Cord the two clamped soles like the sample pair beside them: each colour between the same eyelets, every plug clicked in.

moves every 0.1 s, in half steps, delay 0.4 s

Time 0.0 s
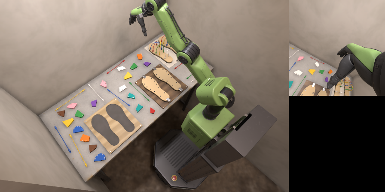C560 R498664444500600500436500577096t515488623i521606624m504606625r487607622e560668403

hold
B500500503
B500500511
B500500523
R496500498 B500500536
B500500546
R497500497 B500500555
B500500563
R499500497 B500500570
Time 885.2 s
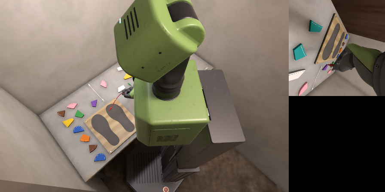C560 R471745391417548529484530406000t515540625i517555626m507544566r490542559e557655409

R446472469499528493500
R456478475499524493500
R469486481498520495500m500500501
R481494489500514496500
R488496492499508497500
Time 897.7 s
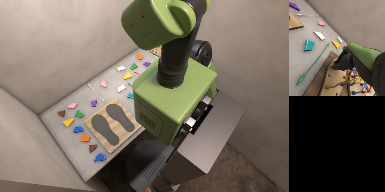C560 R512764421506599514428495569000t514541626i517553626m507544567r490542559e582690358

hold
hold
hold
R501508498
R501510498
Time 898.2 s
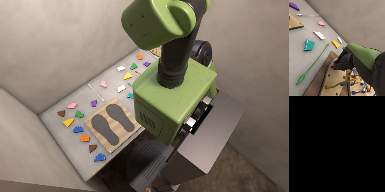C560 R512764421505599514428494569000t514541626i517553626m507544567r490542559e583690358

R502510496
R502512496
hold
hold
R501512498
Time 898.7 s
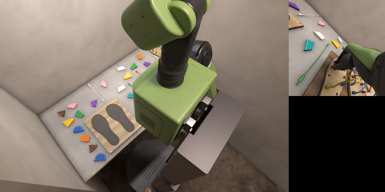C560 R512764421505599514428494569000t514541626i517553626m507544567r490542559e583690358

R499516497
R501516498
R502514496
hold
hold
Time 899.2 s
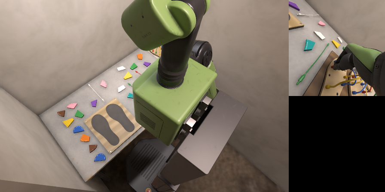C560 R512765421505599514428494569000t514541626i517553626m507544567r490542559e582690358

R503512497
hold
hold
R504516495
hold
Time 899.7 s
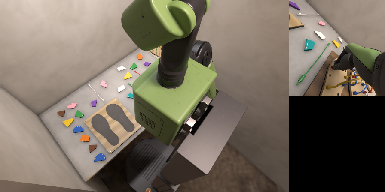C560 R512765421505599514427494569000t514541626i517553626m507544567r490542559e582690358

R501508498
R499502502500500500500r500500501
R497502501t501506498i500495498m500499502r500499502
Rt501497499i499503499m500499505r500499505
R498502499t501491499i499509500m500500506r500499505
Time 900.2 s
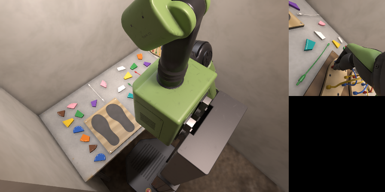C560 R512765421505599514427494569000t514541626i517553626m507544567r490542559e582690358

Rt501490499i499510499m499500506r500499506
Rt501491499i499508499
Rt500496499i499503499m499500503r500500503
Rt500499500
Rt500501500m500500501
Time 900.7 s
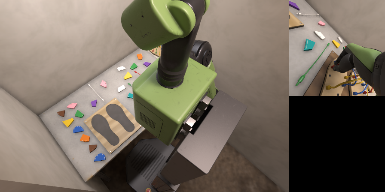C560 R512766421505599514427494569002t515534625i516560626m506544573r490540565e582690358

Ri500500501m500500499
hold
Rr500500499
hold
hold
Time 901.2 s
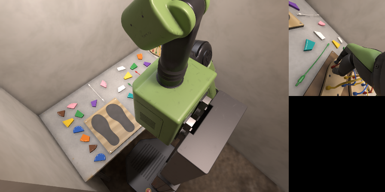C560 R512765421505599514427494568007t515531624i515563625m506544576r490540568e582690358

hold
Rr499499499
R500498500
R498492499
R499482497
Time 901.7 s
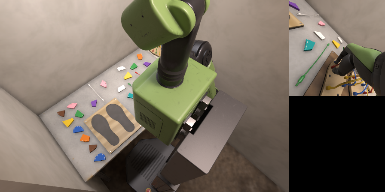C560 R512765421505599514427494568007t515531624i515563626m506543575r490540567e582690358

R496470498
R498454499r501500500
R498444499r501501500
R498442499500502500500
R498448499
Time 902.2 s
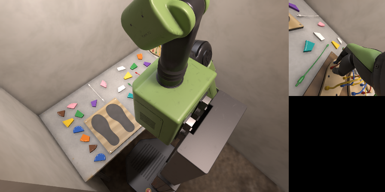C560 R512762421505599514428494569007t515531624i515563626m506543575r489540566e583690358

R499462497500500500500
R499478497
R499488497
R500496500500500500500
hold
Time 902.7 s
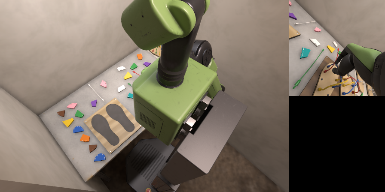C560 R511748421505599515428493569007t515531624i515563626m506543575r490540566e589686360

hold
hold
R497486516499506502500t500498500i499501499
R495468535498516504500
R496450556499524506500t500499500i500501500
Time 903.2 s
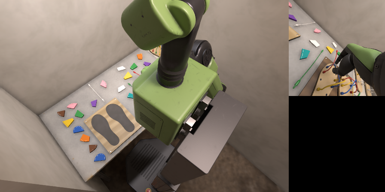C560 R511747421505599515428493569007t515531624i515563626m506543575r490540566e589686361

R498438565498530508500
R501426569500534509500
R504422563503534508500
R506422558504534506500
R508424554506534507500
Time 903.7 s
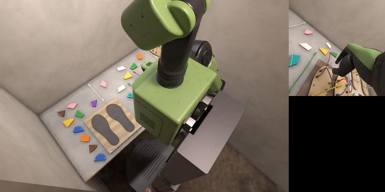C560 R511737431503599514441491580009t515530624i515563625m506544575r490540566e590684371

R510426549506534507500
R513428543506534507500
R513430539506534507500
R514436533506532507500
R512448526506528507500
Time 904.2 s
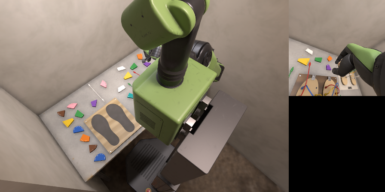C560 R512717446500599517470484594009t515530624i516563625m506544575r490540566e589677388

R510460520505522504500
R508474512503514503500
R506484507501508503500
R503492503502504501500
hold
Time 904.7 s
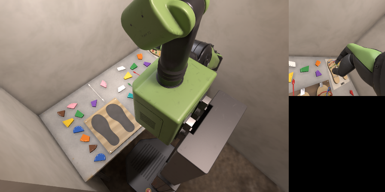C560 R515702454499598521497479598009t515530624i516563625m506544575r490540566e587673397

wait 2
B500500506
B500500516
B500500529
B500500540
R496500500 B500500551
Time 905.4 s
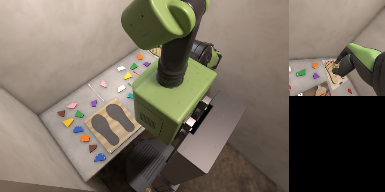C560 R516700455499597523501477597009t515530624i516563625m506544575r490540566e586672399

B500500560
B500500567
R499500497500500500500 B500500572
B500500577
B500500579
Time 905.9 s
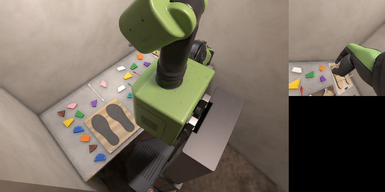C560 R496700452496597522488478597009t515530624i516563625m506544575r490540566e571672406

R498500499 B500500580
B500500578
B500500575
B500500570
B500500563
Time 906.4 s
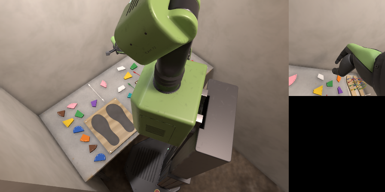C560 R458700436490597520462478590009t515530624i516563625m506544575r490540566e542672413

B500500555
B500500545
R502500501 B500500535
B500500523
B500500511
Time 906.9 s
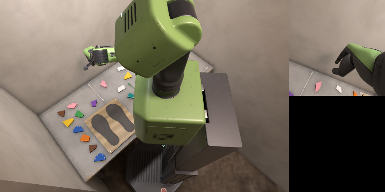C560 R427700413485597517440478577009t515530624i516563625m506544575r490540566e516672413

R504500502
hold
hold
hold
hold
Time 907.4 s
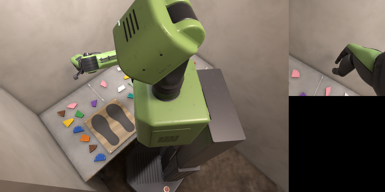C560 R418700403484597515433478571009t515530624i516563625m506544575r490540566e508672412

R512504508497508501500
R525508518497518503500
R538514528493526506500
R546520534493532506500
R550526539493536506500
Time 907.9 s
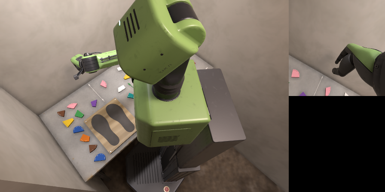C560 R418701403483597515433478571009t515530624i516563625m506544575r490540566e509671413

R550528539494536508500
R550530539494536508500
R550534539497536507500
R555538539497536507500
R557540539497538507500
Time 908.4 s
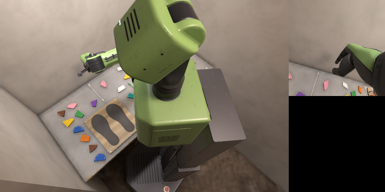C560 R429706412482597514456479588009t515530624i516563625m506544575r490540566e515663419

R558542538497538507500
R560546537498536508500
R565548537498536508500
R567550536498536508500
R571552533498536508500
